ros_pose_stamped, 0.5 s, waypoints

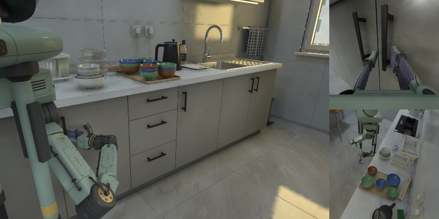R 466 141 641, -6 100 1, 100 6 0, 34. Base. Camera -275 -690 1150, 87 36 -34, 39 -92 2
pose: {position: {x: 0.4660, y: 0.1412, z: 0.6409}, orientation: {x: -0.484, y: -0.512, z: -0.487, w: 0.516}}
gripper: {position: 0.0344}
base: {forward: 0.0000, left: 0.0000, turn_left: 0.000}

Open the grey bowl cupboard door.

pose: {position: {x: 0.4659, y: 0.1481, z: 0.6388}, orientation: {x: -0.485, y: -0.513, z: -0.486, w: 0.515}}
gripper: {position: 0.0004}
